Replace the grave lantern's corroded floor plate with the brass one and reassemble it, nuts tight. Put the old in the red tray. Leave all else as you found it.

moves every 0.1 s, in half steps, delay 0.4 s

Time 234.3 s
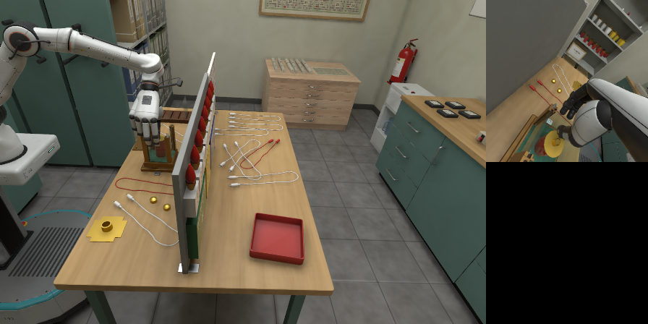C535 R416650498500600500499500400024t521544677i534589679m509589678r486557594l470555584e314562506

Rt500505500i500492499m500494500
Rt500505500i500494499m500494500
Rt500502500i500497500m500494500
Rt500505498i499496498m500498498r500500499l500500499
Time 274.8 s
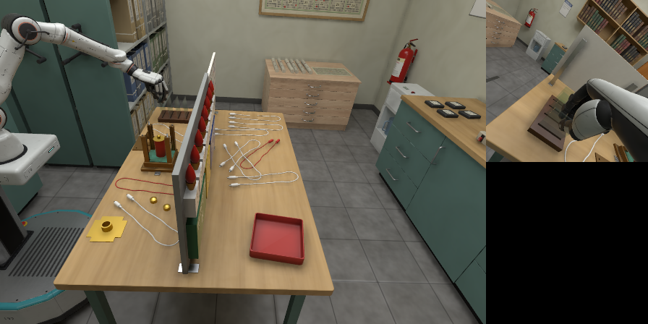C535 R391659623524597500597476505000t522556676i533577678m509576679r486561579l469559572e291561539

R496498498
hold
hold
Rt500511497i499494498m499493497
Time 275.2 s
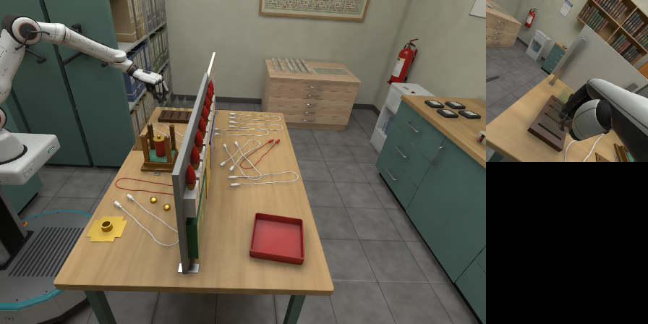C535 R392659623524597500597476505000t522556676i533577678m509576679r486561579l469559572e291561539

Rt500504499i500498499m500497499
Rt500499500i500501500m500501500
hold
Rt500499500i500502500m500502500
Rt500498500i500502500m500502500
Rt500495500i500505500m500506500r500499501l500499501
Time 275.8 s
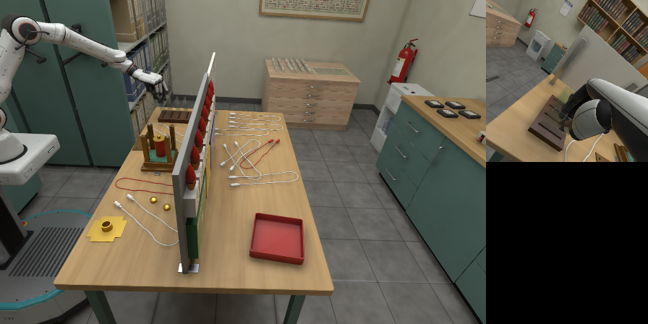C535 R391659623524597500597476505000t522555677i534577678m509576679r486561579l469559572e291561539

Rt500491500i500508500m500510499r500498506l501498505
Rt500493500i500506500m500508499r500498505l500498504
Rt500496500r500498509l501498507
Rr500500505l500499505
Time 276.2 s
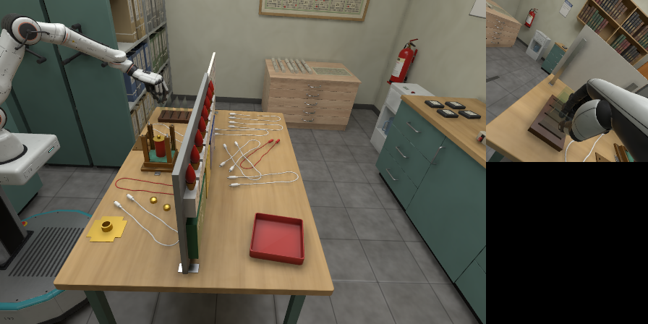C535 R391659623524597500597476505005t522553677i534580678m509579679r486561579l469559572e291561539

Rr499500505l500500504
Rr500500503l501500502
Rr500500503l501500502
Rr500499502l501500502
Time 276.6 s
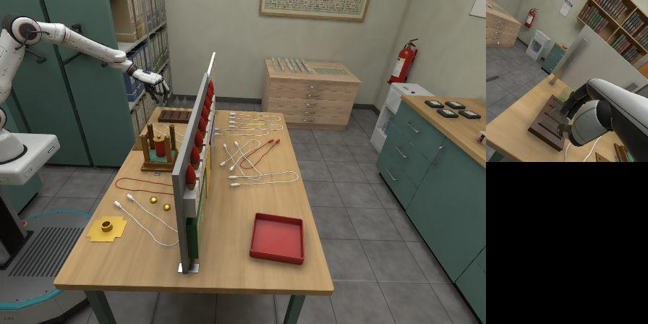C535 R391660623524597500597476505020t522546677i534587678m509587678r486558588l469556579e291561539

Rr500499502l500500502
Rl500499502
R499496498
R499480498
R500462496l501500500
R503446477
R508440455499502503500t500498500i500503500m500502500
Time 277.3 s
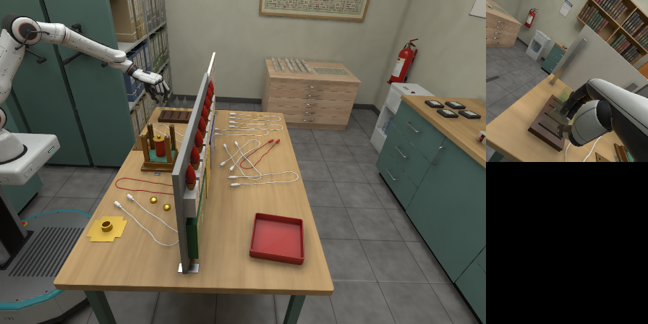C535 R391659623524597500597476505020t522545677i534587678m509587678r486557593l469556584e291561539

R516450427499504505500t500493500i500508500m500508500
R521468405500506507500t500487500i500513500m500513500
R522478395500508507500t500484500i500516500m500516500
R522476395500508507500t500485500i500515500m500514500
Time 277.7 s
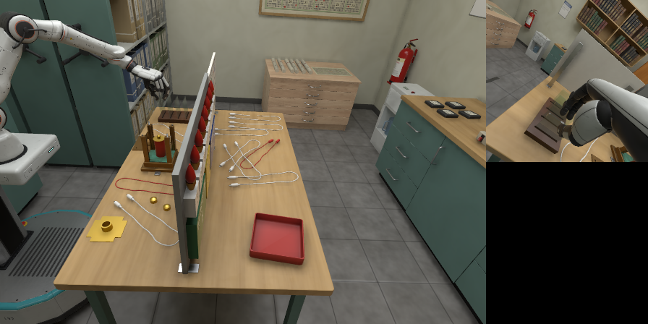C535 R392653622524597500597476505020t522545677i534587678m509587678r486557593l470555585e289559536

R523476397500508507500
R524478394500508507500
R523478392499506505500
R522476395499506505500
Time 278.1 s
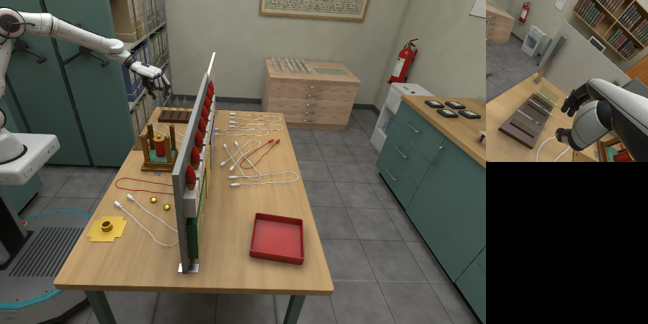C535 R396645603520598499598480501045t521533677i533600678m509600678r486557593l470555585e287552525

R522476398500508507500
R522476395500508507500
R523478392499508505500
R522478395499508505500
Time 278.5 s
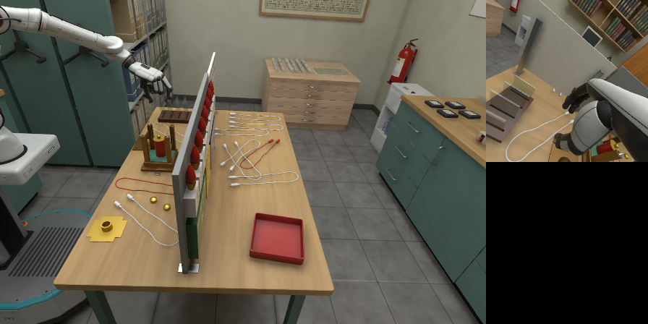C535 R401640580515599499599485496064t521524677i534609678m509609678r486557593l470555585e284547514

R522478395500508507500
R522476395501508506500
R522484395500508504500
R523492397499506505500
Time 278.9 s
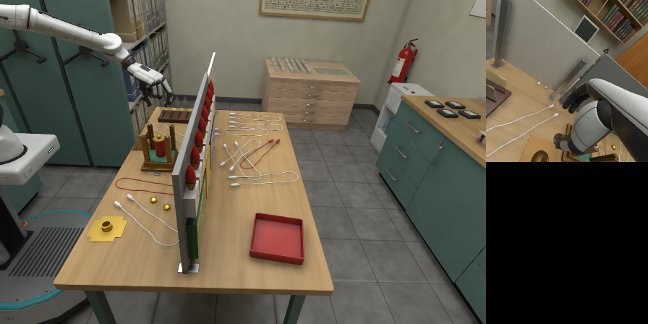C535 R406636557510600499599490490064t521524677i534609678m509609678r486557593l470555585e281544505

R522502398499506505500
R519508401500508504500
R516510422500506504500
R511508449499504503500
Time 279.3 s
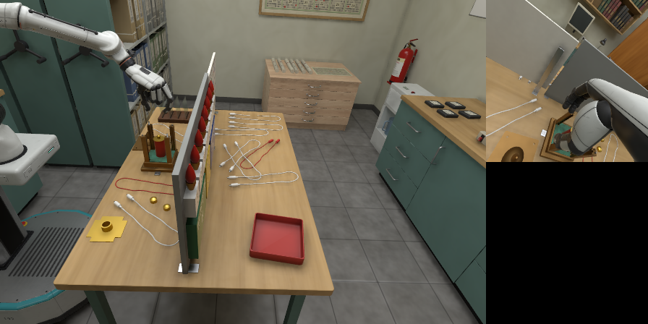C535 R411632534505600500599495485064t521524677i534609678m509609678r486557593l470555585e280544500

R503504475
R499500491
hold
hold
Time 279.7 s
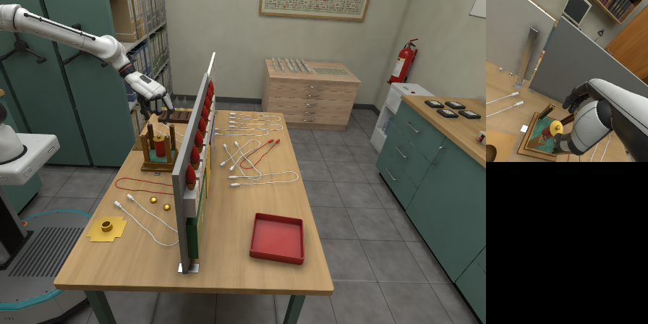C535 R415633514500600501598500481064t521524677i534609678m509609678r486557593l470555585e283544497

hold
hold
R497498499
R496498500
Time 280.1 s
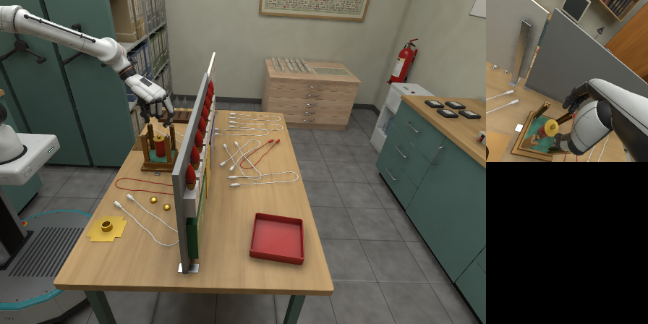C535 R416634510500600500598500480064t521524677i534609678m509609678r486557593l470555585e284544496

hold
hold
hold
R499508498
R499520498
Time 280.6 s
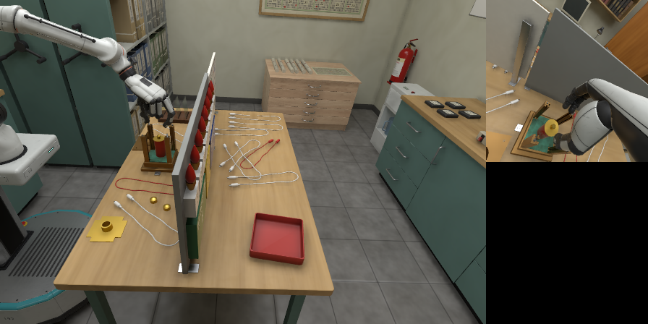C535 R416634511500600500598500480064t521524677i534609678m509609678r486557593l470555585e284544496

R497540499
R497552499
R497562499
R499560498
R497560499
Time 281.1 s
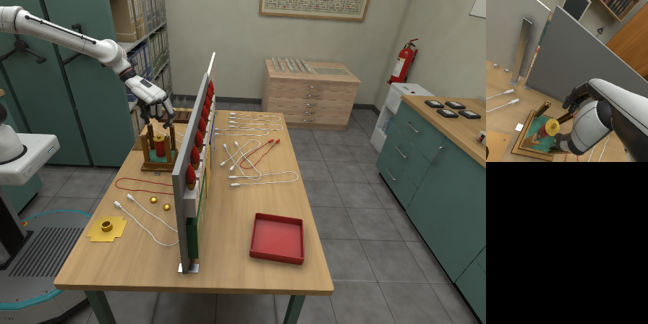C535 R416637511500600500598500480064t521524677i534609678m509609678r486557593l470555585e284544496

R497556499
R497544499
R497528499
R497510499
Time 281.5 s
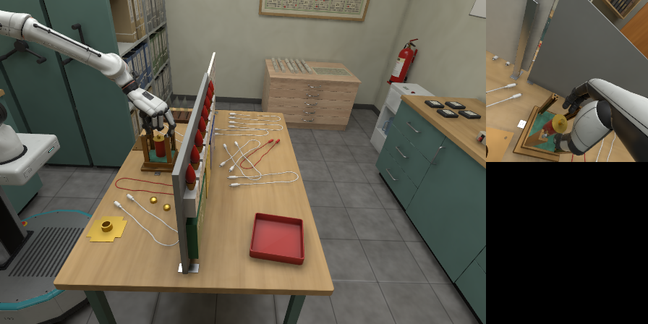C535 R416650511499600500598500480064t521524677i534609678m509609678r486557593l470555585e289546497

hold
hold
Rt500505500i500497500m500497500
Rt500510500i500492500m500492500
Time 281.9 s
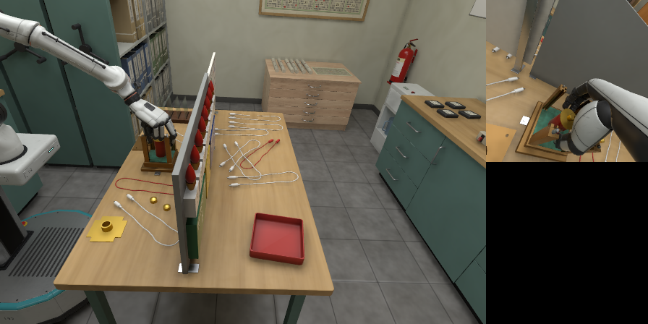C535 R416660511500600500598500480064t521524677i534609678m509609678r486557593l470555585e292547498

Rt500513500i500488500m500488500
Rt500512500i500488500m500488500
Rt500500499i500499500m500499500
Rt500504499i500499500m500499499r500500499l500500499
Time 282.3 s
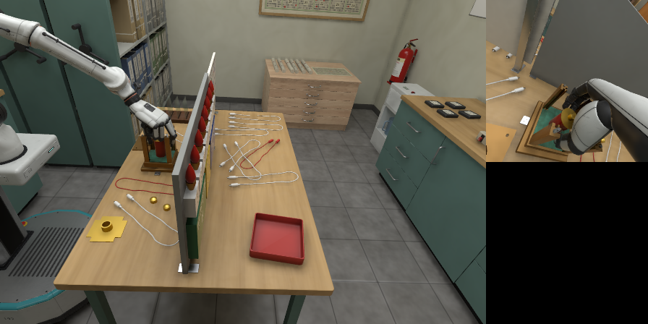C535 R416660511500600500598500480060t522526677i534608678m509607678r486557593l470555585e292548498

Rt500508498i500498499m500497498r500500496l500500496
Rt501513498i499494499m500493499l501501496
Rm500494499r500500496l501501496
Ri499495499m499493498r500500496l501501496
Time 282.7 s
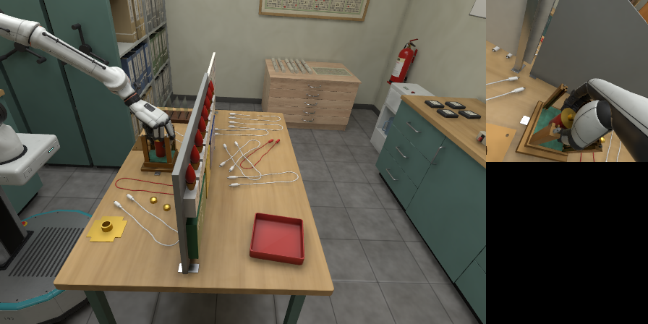C535 R416660511500600500598500480041t522536677i534598678m509598678r486557593l470555585e292548498

Rt500506499i500497500m499495499r500500496
Rr500501496l500501497
Rr500501496l500501497
R499496498i500497499r500501496l500501497
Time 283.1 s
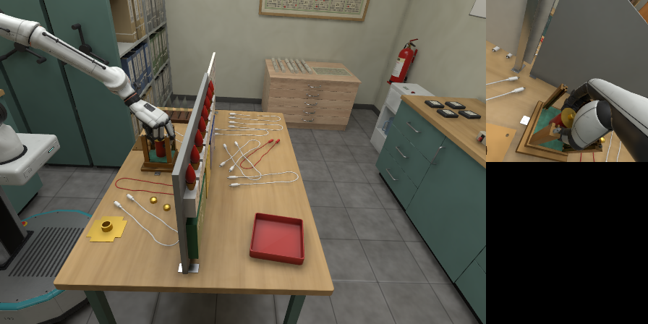C535 R416660511500600500598500480036t522539676i533596678m509597678r486557589l470556580e292547498

R499480498
R499456498t500507498r499501497l500501498
R497424499
R499400498t500509498i499497499m500495498r499502498l500501498
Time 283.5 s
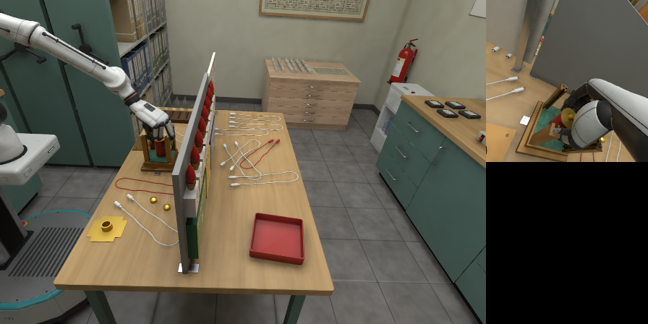C535 R416660511500600500598500480036t522539676i534596678m508596678r486558584l470558576e292547498

R499388498t500511498i499496499
R498388497m500494498r500502499
R501394490t501512497i499495499
R501406478m500493498
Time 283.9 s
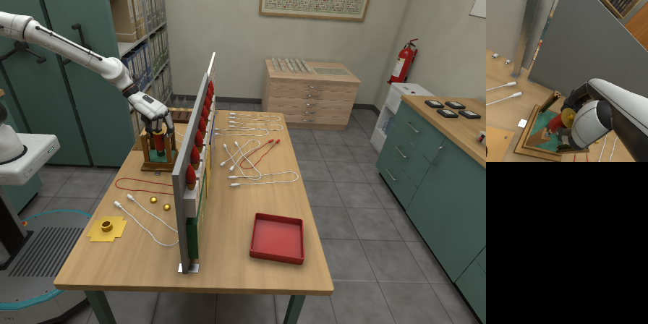C535 R416648511500600500598500480036t522539676i534596678m508596678r486559580l469559573e289546497

R501436448
R502470419
R502504403
R502524400
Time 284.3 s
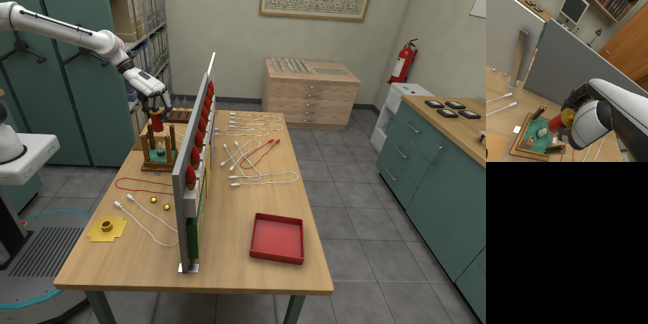C535 R416625509500600500598500480035t521539676i533596678m508596678r486561579l469559572e282544496

R501538401
R502544400
R501548398
R501548401
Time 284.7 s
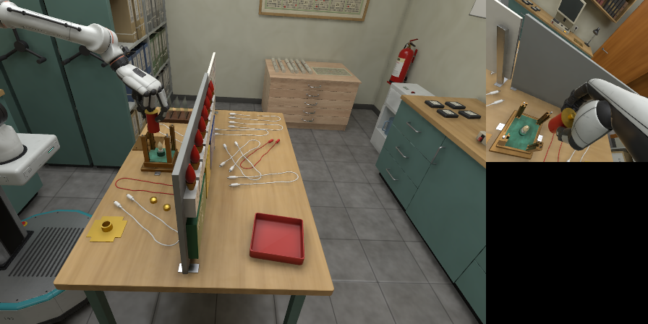C535 R417621492500600500598500480035t522539676i533596678m508596678r486561579l469559572e281543493

R502544403499500498500
R502546403t500511498
R501546401
R501546401
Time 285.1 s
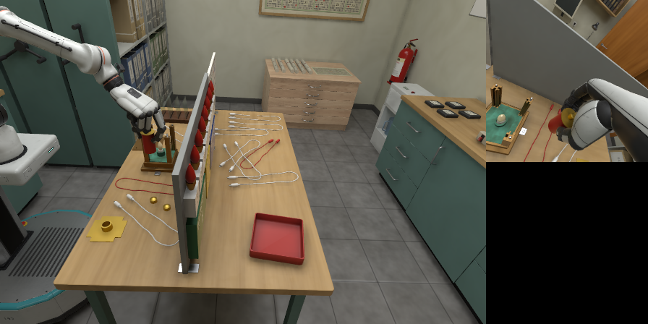C535 R418632470499600501598501480035t522539676i533596678m508596678r486561579l469559572e284544488

R501546401
R500546404
R500544404
R500546404
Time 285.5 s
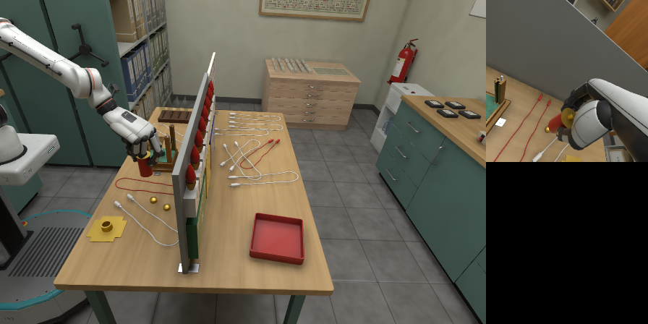C535 R419642448500600501598501481035t521539676i533596678m508596678r486561579l469559572e291547482

R502546403
R503546405499500498500
R503546405
R501544410
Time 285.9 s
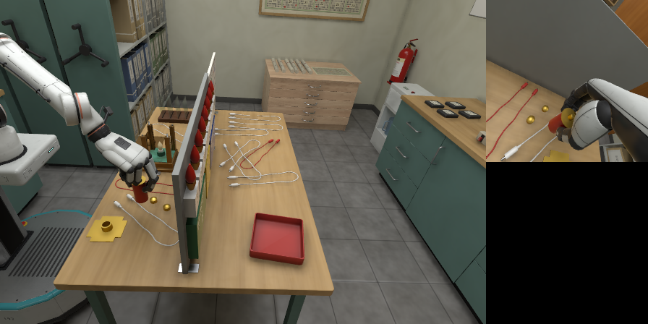C535 R419653427499600501598501481035t521539676i533596678m508596678r486561579l469559572e298552473

R501532429
R500520453
R500508481
R500500496
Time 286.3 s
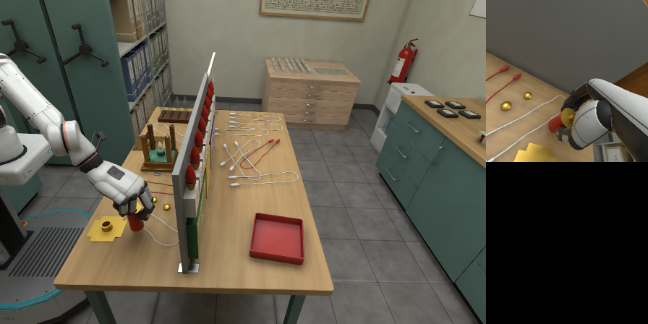C535 R420664405499600501598501481035t521539676i533596678m508596678r486561579l469559572e306561461

hold
hold
hold
hold
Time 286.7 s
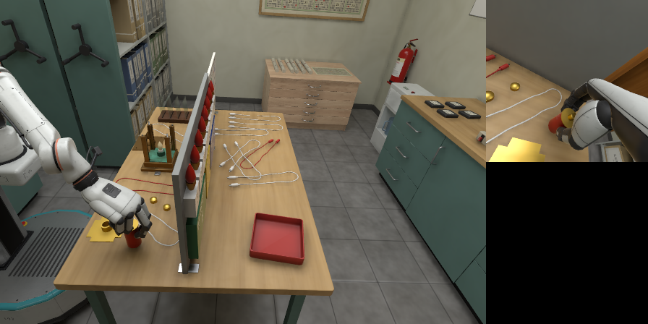C535 R420669396500600501598500481035t521539676i533596678m508596678r486561579l469559572e309567454

R498496504
hold
R499496503
hold
hold
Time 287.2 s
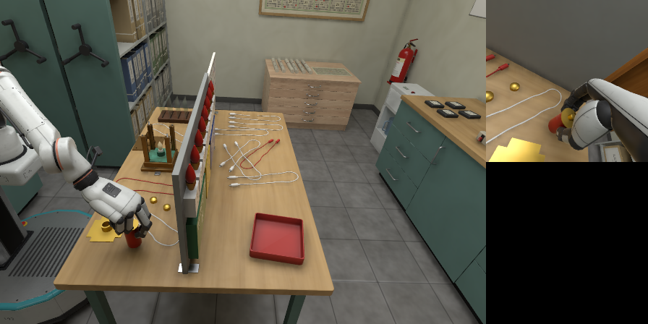C535 R420668396500600500598500481035t521539676i533596678m508596678r486561579l469559572e309567454

hold
R497498502
R497502502501500502500
R498506501
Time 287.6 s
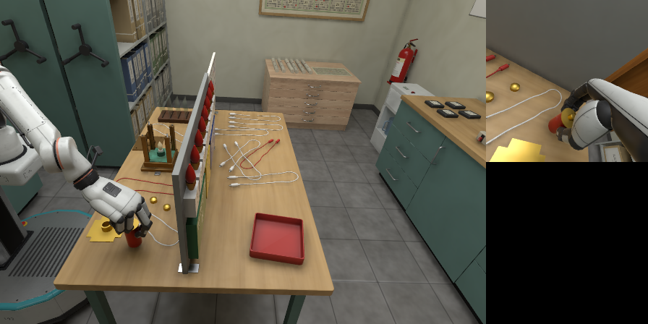C535 R420668397500600500598500481035t521539676i533596678m508596678r486561579l469559572e309567455

R498508501501500502500
R498506501
R498506501
R498496501
hold
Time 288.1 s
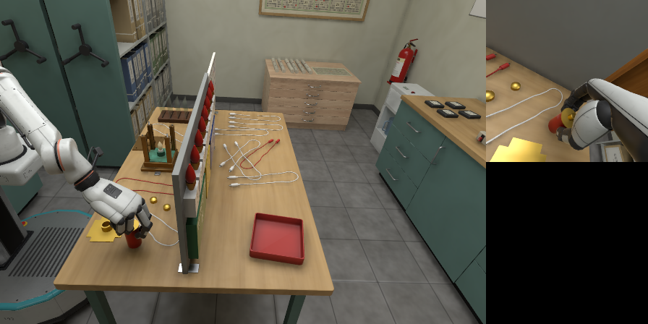C535 R420670397499600501598501481035t521539676i533596678m508596678r486561579l469559572e309567454

hold
hold
hold
hold
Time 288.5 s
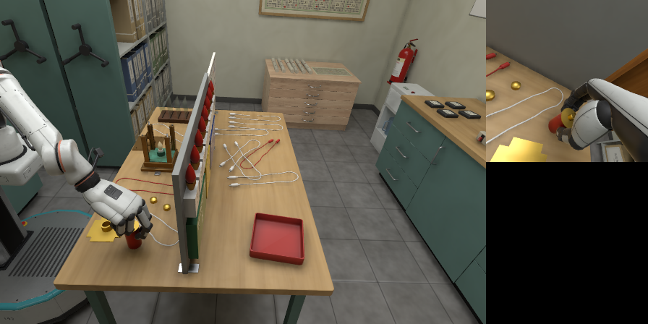C535 R420670397499600501598501481035t521539677i533595678m508596678r486561579l469559572e310568454

R497498502t500510497i500496499
Rt500505499i500498500m500497499
Rt500499500i500501500m500501500
hold
Rt500499500i500502500m500502500
Rt500498500i500502500m500502500
Rt500496500i500504500m500504500
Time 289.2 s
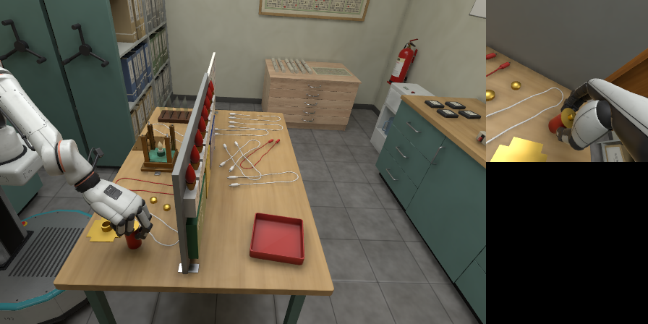C535 R420670397499600501598501481037t521538677i534596678m508596678r486561579l469559572e310568454

Rt500489500i500510500m500509500r500500504l501498505
Rt500488500i500511500m500510500r500498505l500498505
Ri500507500r500497510l501497509
Rr500499506l500499505
Rr500500505l500500504
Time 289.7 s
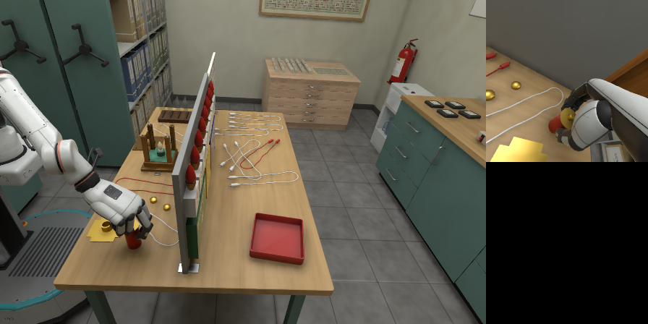C535 R420670397499600501598501481042t521535677i533599678m508599678r486561579l469559572e310568454

Rr500500503l501500502
Rr500500503l501500502
Rl501500502
Rr500499502l500500502
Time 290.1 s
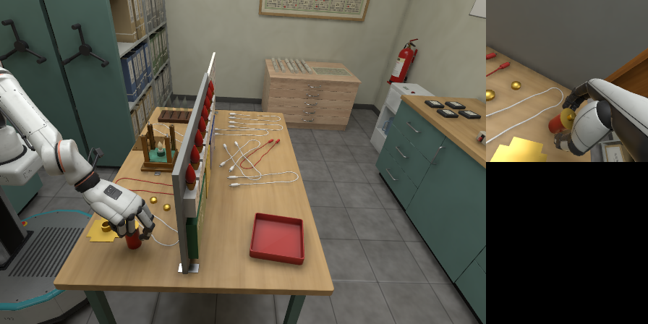C535 R420670397499600501598501481064t521524677i533609678m508609678r486558589l469556581e310568454

hold
hold
R498484501
R499466503
R500440504
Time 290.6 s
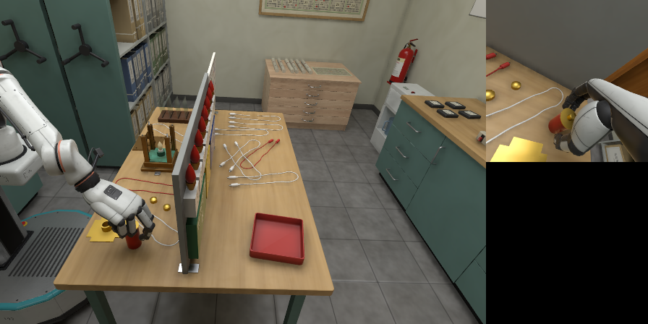C535 R420670397499600501598501481064t521523677i533609678m508609678r486558593l469556584e310568454

R498418508t500501500i500499500m500499500
R497416530t500507500i500494500m500495500
R496434559t500505500i500495500
R496454585500498500500t500505500i500495500m500495500
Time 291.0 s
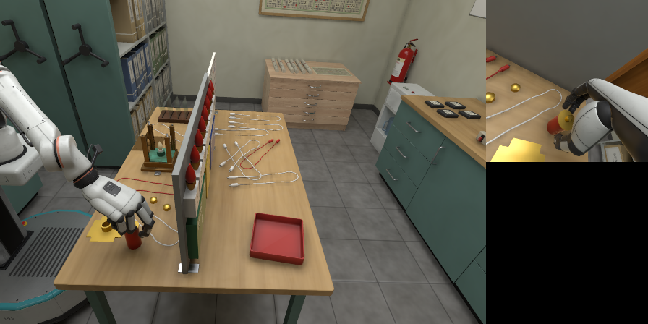C535 R420666397499600501598501481064t521523677i533609678m508609678r486557593l469556584e309567455

R494460597499498498500t500504500i500496500m501495500
R493464603i500496500m501495500
R494464602502498499500t500504500
R496466601502498499500m500498499
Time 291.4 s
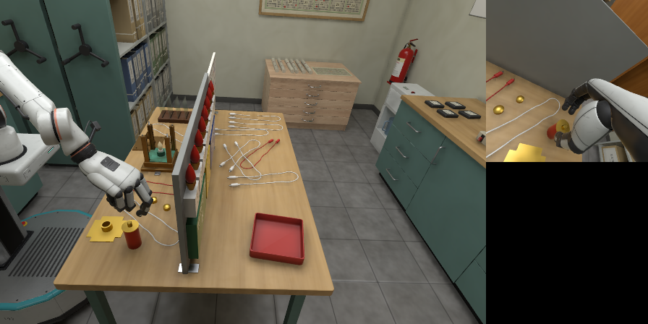C535 R420650406499600501598501481055t521528677i533604678m508605678r486557593l469556584e304560460

R494466602t500500499m499500500
R493464603502498499500t500501500
R493464600
R494466597502498499500
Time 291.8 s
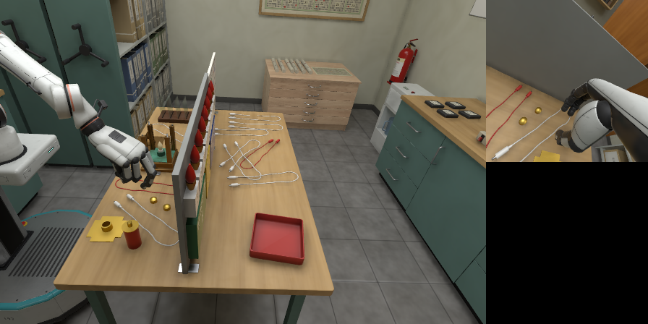C535 R419643427501600500598499482046t521532677i533600678m509599678r486557593l469556584e297552472

R495468599
R493470600502498499500
R493476600
R493486600502500499500
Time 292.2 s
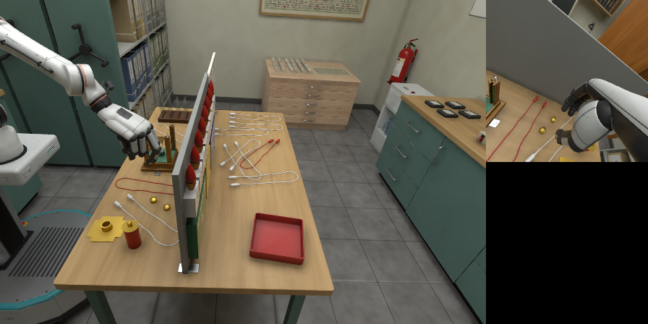C535 R418635450503600500598497482045t521534677i533599678m508600678r486557593l469556584e289547481

R494492602
R494500602502498499500
R493504603501496497500
R493512600
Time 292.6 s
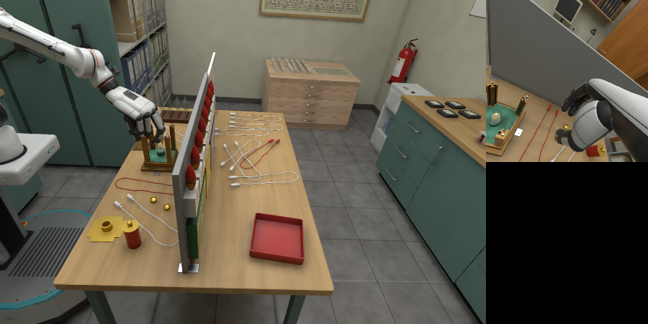C535 R417630472504600501598496483044t521534677i533599678m508600678r486557593l469556584e283544487

R494516597
R493516581503500498500
R494512555
R496506528502498499500
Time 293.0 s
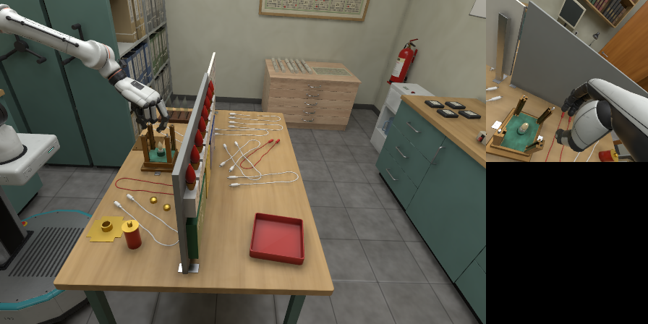C535 R417631494505600500599495484044t521534677i533599678m508600678r486557593l469556584e280543492

R499502510
hold
hold
hold
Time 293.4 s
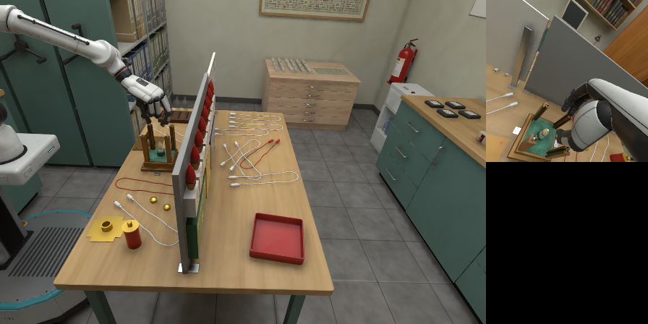C535 R416634510507600501598494483044t521534677i533599678m508600678r486557593l469556584e280543495

hold
hold
R497498495
hold
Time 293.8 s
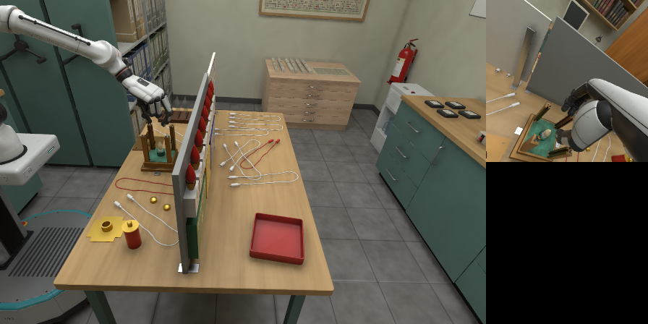C535 R416634511506600501599494484044t521534677i533599678m508600678r486557593l469556584e280543495

hold
hold
R497510499
R497524499
R497546499
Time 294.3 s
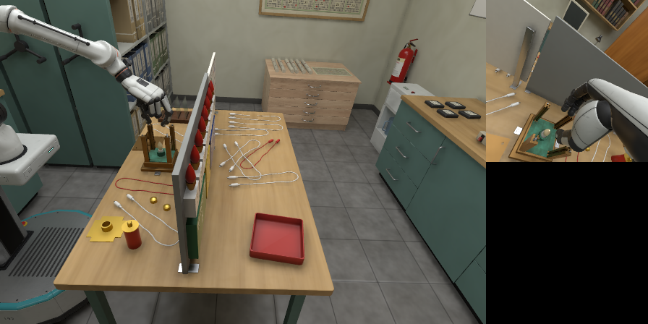C535 R416634510506600502599494484044t521534677i533599678m508600678r486557593l469556584e280543495

R497560499
R499566498
R497568499
R497568499
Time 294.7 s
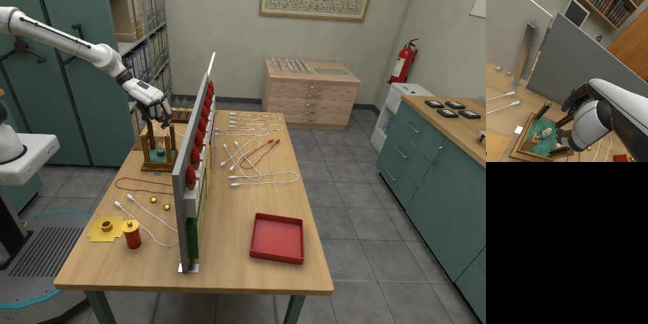C535 R416638510506600502599494484044t521534677i533599678m508600678r486557593l469556584e281543495

R497568499
R499566498
R497564499
R497548499
